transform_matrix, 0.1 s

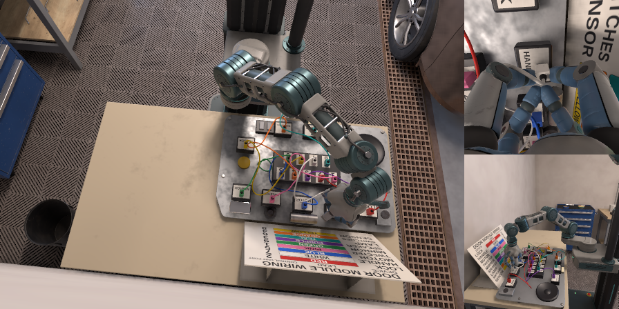R 582 309 78, 3 -4 -100, 67 -74 5, 8, tips 0 -19 156, 24 0 158, 0 8 151, -9 0 151. Base. Camera 830 6 1074, -38 -3 -93, -11 99 1
matrix: 0.740 0.672 0.029 0.582 0.673 -0.738 -0.042 0.309 -0.007 0.051 -0.999 0.078; gripper: 0.008; thumb: 0.000 -0.019 0.156; index: 0.024 0.000 0.158; middle: 0.000 0.008 0.151; ring: -0.009 0.000 0.151
base: 0.000 0.000 0.000

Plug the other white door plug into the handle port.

matrix: 0.738 0.674 0.026 0.581 0.674 -0.737 -0.048 0.309 -0.013 0.053 -0.999 0.070; gripper: 0.000; thumb: 0.000 0.003 0.144; index: -0.013 0.000 0.134; middle: 0.000 -0.011 0.137; ring: 0.010 0.000 0.138
